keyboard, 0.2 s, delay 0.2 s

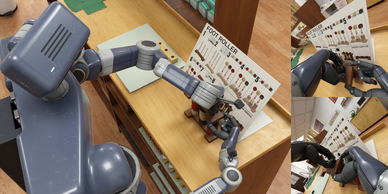R 169 976 660, -52 0 86, 86 0 52, 33, tips 15 13 124, 15 78 125, 6 45 63, -10 43 56, -22 42 51. L 165 951 689, 0 100 0, -40 0 -92, 27, tips 15 -24 124, 24 -66 125, 6 -66 125, -10 -40 66, -21 -39 59. Base. Camera 1972, -8 78 62, 100 10 0

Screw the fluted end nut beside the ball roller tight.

R> x15 L> e10 x21 thumb 1 -6 -3 index -1 4 -1 middle -1 4 -2 ring 0 0 -2 little 1 -1 -1
